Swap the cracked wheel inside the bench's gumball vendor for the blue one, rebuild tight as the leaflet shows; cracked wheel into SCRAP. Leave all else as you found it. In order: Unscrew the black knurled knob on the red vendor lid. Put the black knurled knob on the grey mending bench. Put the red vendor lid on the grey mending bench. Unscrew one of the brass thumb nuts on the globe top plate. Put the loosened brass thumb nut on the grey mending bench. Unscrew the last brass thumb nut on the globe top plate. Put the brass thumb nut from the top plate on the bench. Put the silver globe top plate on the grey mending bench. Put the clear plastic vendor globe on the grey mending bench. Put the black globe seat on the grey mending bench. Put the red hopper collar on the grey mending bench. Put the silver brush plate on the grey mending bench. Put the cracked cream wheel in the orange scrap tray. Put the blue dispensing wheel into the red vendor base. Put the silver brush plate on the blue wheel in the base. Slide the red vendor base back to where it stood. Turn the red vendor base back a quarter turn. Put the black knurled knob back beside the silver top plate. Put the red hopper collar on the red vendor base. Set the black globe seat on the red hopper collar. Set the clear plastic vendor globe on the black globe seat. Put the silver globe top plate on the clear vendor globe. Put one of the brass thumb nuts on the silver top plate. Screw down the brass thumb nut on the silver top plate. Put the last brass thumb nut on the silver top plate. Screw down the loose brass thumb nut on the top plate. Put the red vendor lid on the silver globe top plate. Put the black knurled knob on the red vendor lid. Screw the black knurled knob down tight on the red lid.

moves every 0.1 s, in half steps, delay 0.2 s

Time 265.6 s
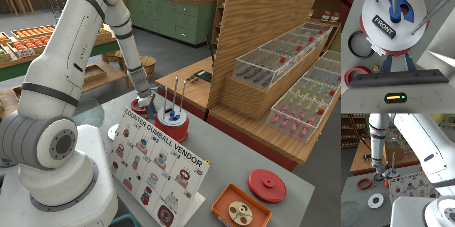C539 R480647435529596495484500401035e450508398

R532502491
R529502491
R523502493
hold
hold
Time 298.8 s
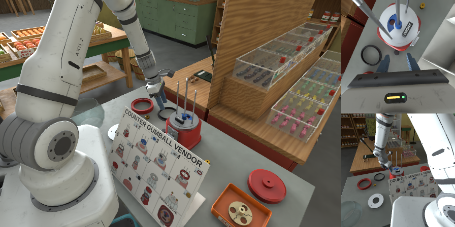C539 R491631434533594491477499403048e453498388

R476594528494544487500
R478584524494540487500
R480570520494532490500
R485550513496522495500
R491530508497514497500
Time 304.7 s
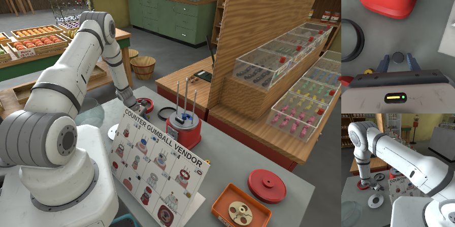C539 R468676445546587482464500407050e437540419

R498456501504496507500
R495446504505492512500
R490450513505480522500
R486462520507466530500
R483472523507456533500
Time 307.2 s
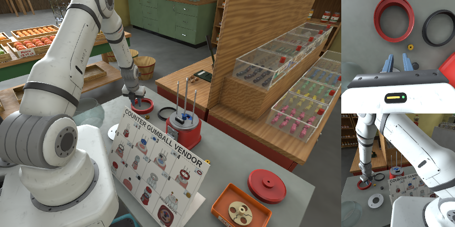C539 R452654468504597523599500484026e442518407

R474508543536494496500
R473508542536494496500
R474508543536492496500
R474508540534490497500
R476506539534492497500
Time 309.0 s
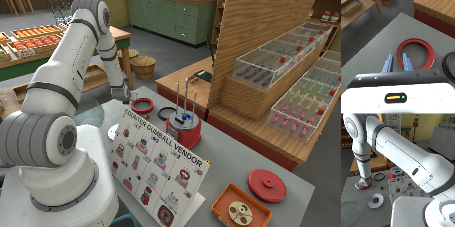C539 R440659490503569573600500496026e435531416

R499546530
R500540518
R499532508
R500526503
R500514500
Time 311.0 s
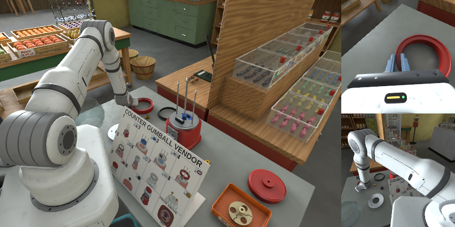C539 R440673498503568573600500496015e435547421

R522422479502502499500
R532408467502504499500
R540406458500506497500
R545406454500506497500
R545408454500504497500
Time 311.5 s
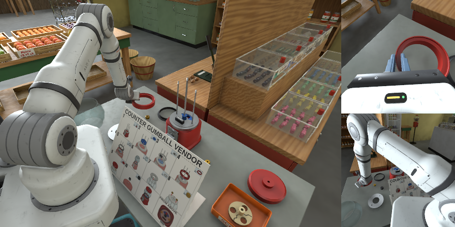C539 R444658494504568573600501494015e438532416

R545408454500504497500
R543406455500506497500
R543406455500506497500
R543408455500506497500
R546408455500506497500
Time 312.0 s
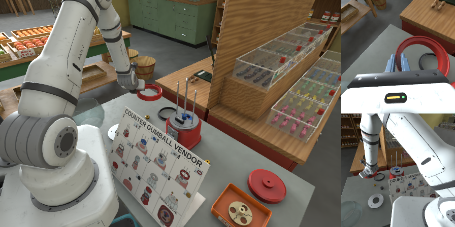C539 R456633481508568572599500489015e443509401

R546406455500506497500
R545406454500504497500
R543406455500504497500
R543406455500506497500
R545406454500506497500
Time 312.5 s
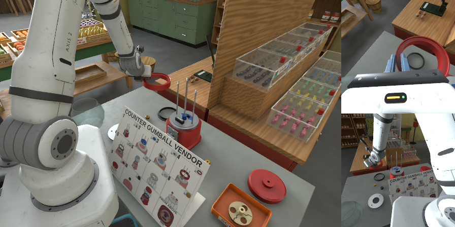C539 R467609469513568572599499484015e445490380

R546408453500506497500
R549414450500506497500
R557428444500506497500
R566444433500506497500
R573464425499506498500
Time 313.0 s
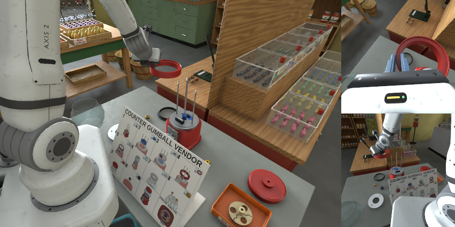C539 R479585456518568571597497478015e442478357

R573482425499506498500
R562498437
R546512453499504496500
R528532474
R511550488
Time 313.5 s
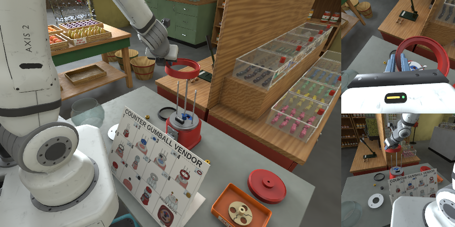C539 R497578437522568570596497473015e443474343

R505550496
R502534499
R499514498
R499502498
hold
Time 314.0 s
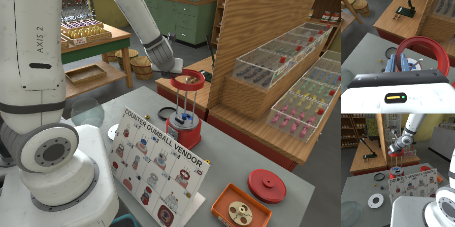C539 R501589433523568569596496472015e449477349

hold
R499496498500500497500
hold
hold
R502498499
hold
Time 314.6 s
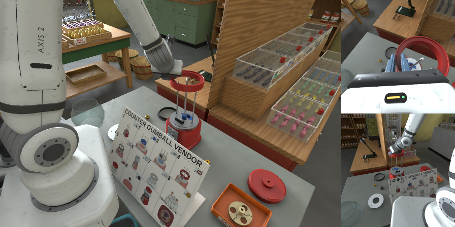C539 R501590433523568569596496472015e450477349

hold
R502500499505506496500
R506508498506510492500
R506522498505508493500
R505536496
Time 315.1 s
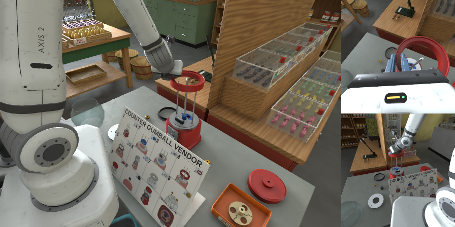C539 R501590433525567570595496471015e450477350

R502558496
R500574497
R500584500
R502588499
R500590497
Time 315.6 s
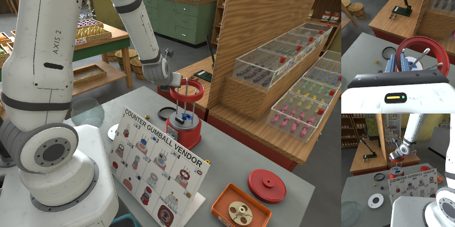C539 R502603433528565571594494468015e458483359

R500588497497502497500
R500584497
R499576498
R500560497
R499540498
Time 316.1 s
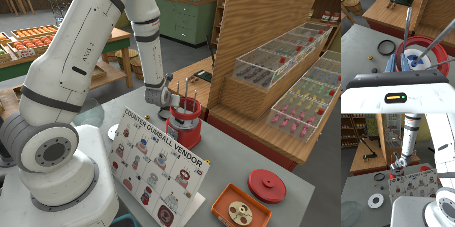C539 R502627433529566570594494467015e472499377

R499526498
R497518497
R500510497
hold
hold
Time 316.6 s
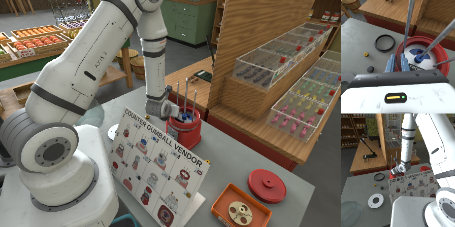C539 R502639433529565570594494467015e478509384

R503502497500502500511
hold
hold
hold
R497500500500500500500
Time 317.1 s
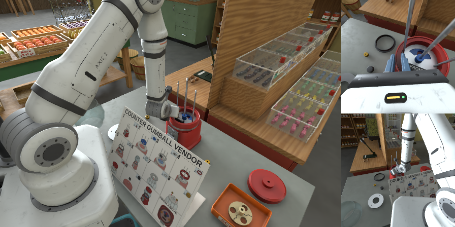C539 R502639433529565570594494467021e478509384

hold
hold
hold
R500486497
R499470496
R492450491
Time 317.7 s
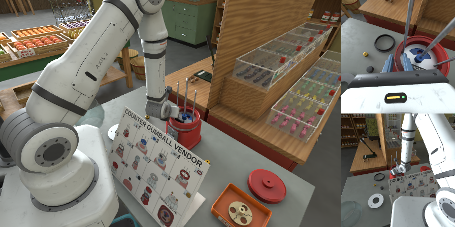C539 R502639433529565570594494467026e478509384

R487438488
R481448493500502500500
R477468507500504500493
R472494532500508503500
R467514557500514503500
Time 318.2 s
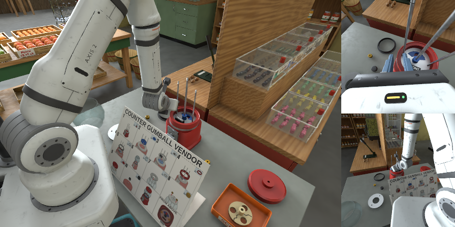C539 R499627431529565570594494466026e471498377

R461526575501518502500
R455530583501520502500
R455534586501522502500
R458536586501522502500
R465546585501522502500
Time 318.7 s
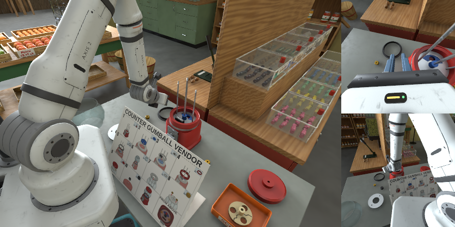C539 R490631446537565566589496454019e459502389

R473554583501522502500
R484564580501522502500
R493568575501522502500
R502570564501520502500
R507566552501518502500
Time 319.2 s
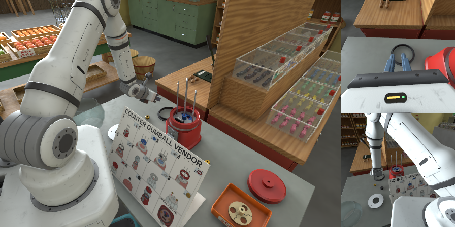C539 R481644470549565558577498437019e446518407

R509548535501514502500
R508530519501508502500
R506512508
hold
R500500500
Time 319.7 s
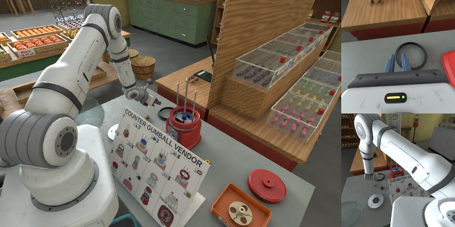C539 R483659482556566551567500426019e444536416

hold
hold
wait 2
R505508506
R510520512
R519536523
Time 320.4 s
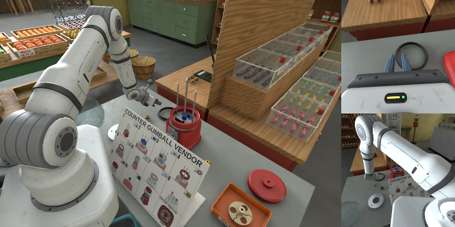C539 R483659483556566551567500426019e444536417

R524548532
R521550527
R516542518
R508530509
R504524505
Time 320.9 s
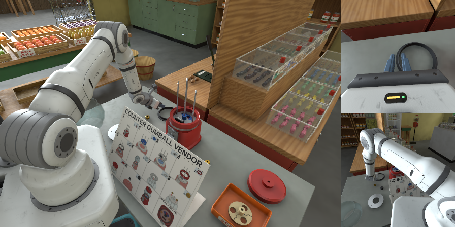C539 R488670489556566551567500426019e447548420

R501514502
hold
hold
R500500500500500500482
hold
hold
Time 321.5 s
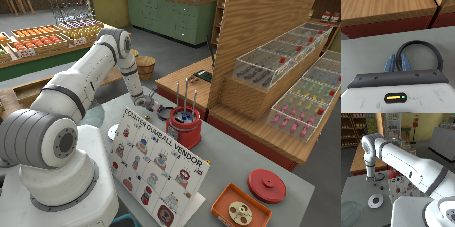C539 R489675490556566551567500426019e448553421

R500498500
hold
hold
hold
hold
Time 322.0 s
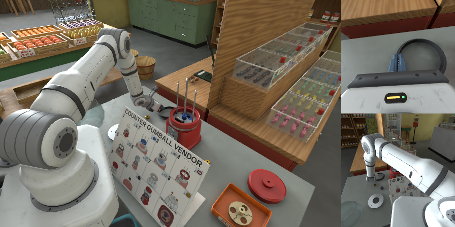C539 R489675490556566551567500426003e448553421

R500488500
R499472498
R496444493500498500500
R494422484499494498500
R491408477499492498500
R487402469500490500500
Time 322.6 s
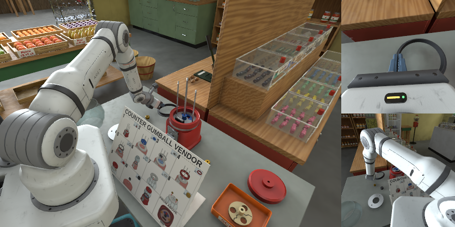C539 R489666489555566552568500427003e448547419

R484400466500488500500
R486400465500486500500
R486400465500488500500
R487400466500488500500
R484400466500488500500
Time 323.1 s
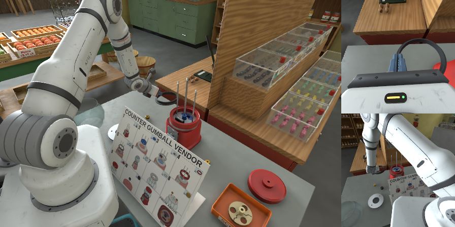C539 R485640480549565557576500435003e447521409

R486400465500488500500
R486400465500488500500
R487400466500486500500
R486400468500486500500
R486400465500488500500
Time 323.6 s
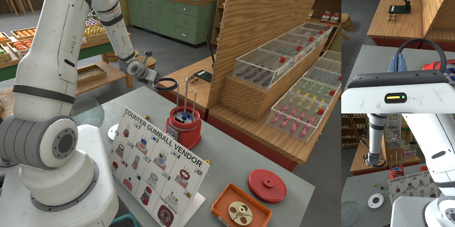C539 R481613471542565563583500444003e444498390

R490402461500488500500
R498408457498486501500
R512426456498486501500
R524444454500488500500
R529460454500488500500
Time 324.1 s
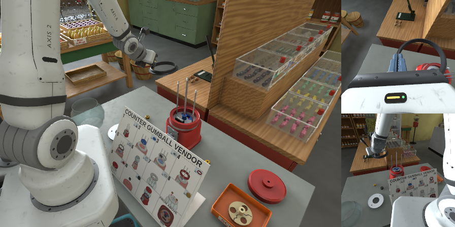C539 R479587460534566567589500455003e440481364

R533474456500490500500
R537486458500492500500
R540492458501492502500
R548496451500490500500
R557496444500490500500
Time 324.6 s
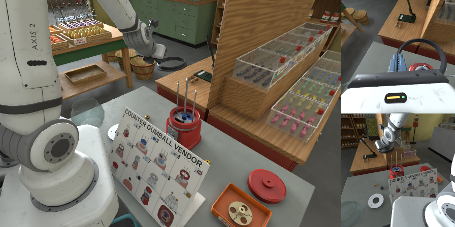C539 R488579447528565570593500463003e440475349

R557502444500490500500
R548510451498492501500
R534526469498494501500
R517546486
R506554498500500497500
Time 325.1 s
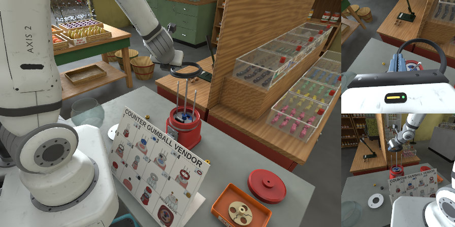C539 R502580434522566572596500471003e445475344

R502544499
R499526498
hold
hold
hold
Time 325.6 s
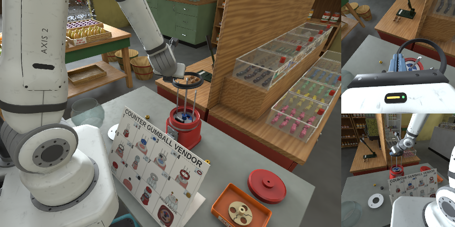C539 R503591433521565572596500472003e452478350

hold
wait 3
R502502499501500504500
R500506497503500510500
R500508497505498512500
R500508497506498513500
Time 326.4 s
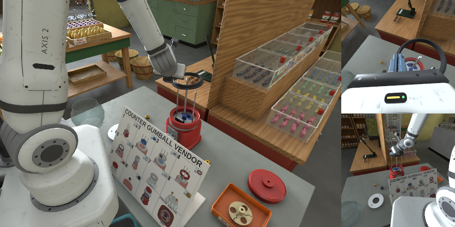C539 R503591433520566573596502472003e453478350

R500516497503500510500
R502528499
R500544500
R500560500
R500574500
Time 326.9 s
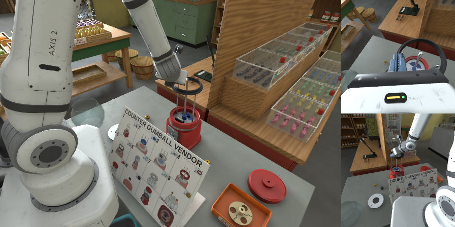C539 R503596432514565575596511472003e458480353

R502582499
R502586499
R500586500
R499582498
R499572498
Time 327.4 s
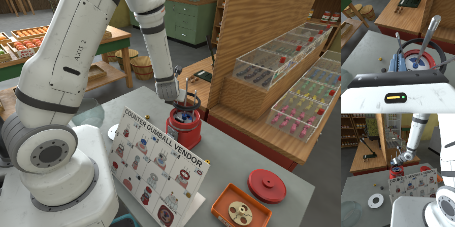C539 R503618432514565575596511473003e471491365

R499554498
R500538500
R500526500
R499520498
R499510498
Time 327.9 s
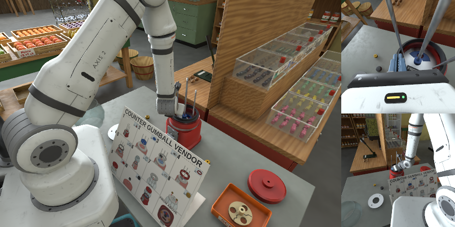C539 R503633432514565575596511473003e481504375

hold
hold
R500502500500502500515
hold
R500502500500500500500
hold
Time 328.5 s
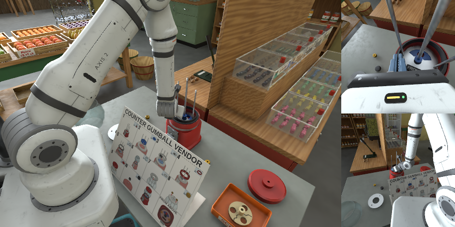C539 R503635432514564575595511472005e483506377

hold
hold
R499488498
R497472497
R491446492
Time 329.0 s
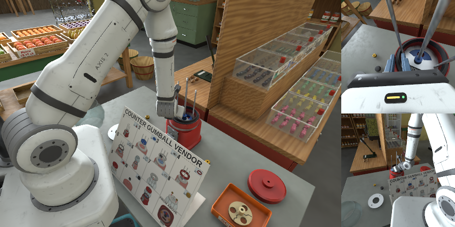C539 R503635432514564575595511472018e483507377

R482428489
R465424490496496501500
R448428497491494502500
R428440508487490503500
R412456517481486506540
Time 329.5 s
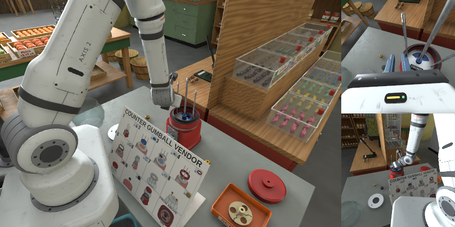C539 R497619430513566574596511474018e473494369

R405474521477488504540
R402490523476494499540
R402508523476500497540
R405520521476502494540
R412524517478500495540
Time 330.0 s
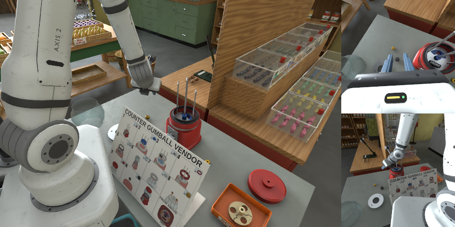C539 R473611435507579561597507479034e451482363

R419522516480496496537
R419520516482492497500
R408524518480484501500
R399526523479478503500
R396524523479474503500
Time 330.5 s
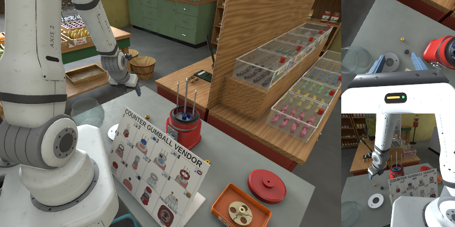C539 R450617440509589545598500482079e437483370

R393524523479474503500
R392524521478472505500
R395524521478472505500
R398524522479474503500
R398522522479478500500
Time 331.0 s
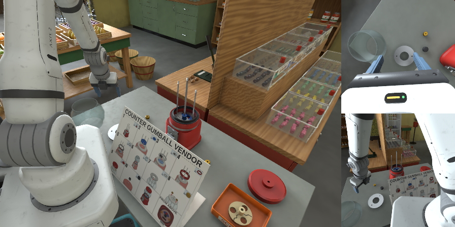C539 R422624446497596526600501506084e427488380

R399522520479480497500
R406522519479482494500
R416520519484484493500
R432516516488488495500
R454512510492492497500
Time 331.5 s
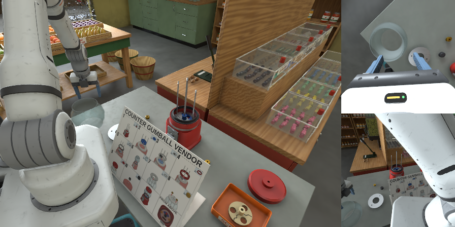C539 R396630451498600506597501525084e412498391

R475506505494496500500
R488502502497498500500
R497500500
hold
hold
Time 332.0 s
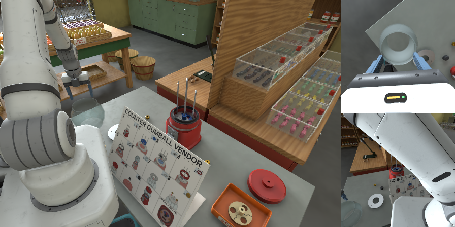C539 R387632453500600500595500530084e405504395

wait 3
R501510502
R501524502
R500540500
R500548500
R502546499
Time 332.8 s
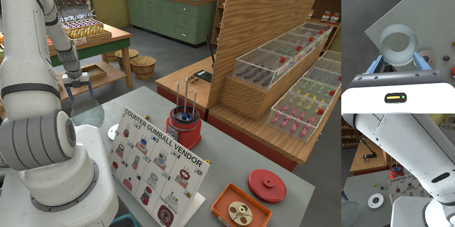C539 R387634454500600500595500530084e405506396

R500538500
R500528500
R500522500500500500526
R500514500
R500506500
